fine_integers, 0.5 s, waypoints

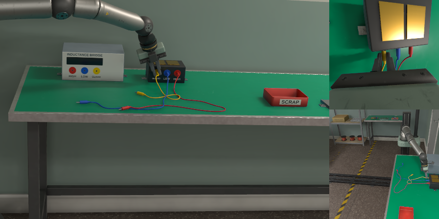R 802 262 52, 32 24 -91, 94 1 34, 11. Base. Camera 513 -1924 666, 14 93 -33, 99 -13 7
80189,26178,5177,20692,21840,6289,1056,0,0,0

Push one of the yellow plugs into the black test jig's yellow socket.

80149,28042,5188,20708,21883,6542,0,0,5,2
